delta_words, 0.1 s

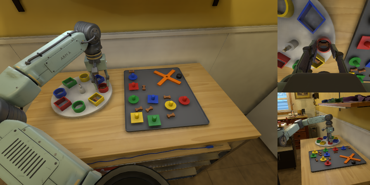R -185 415 474, 0 100 0, 98 0 18, 43. Base. Head -7 45. Camera 1347, 0 71 70, 100 0 0

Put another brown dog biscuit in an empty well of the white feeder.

R right 7 up 7 near 1 tipaway 0 open 7 B500500500
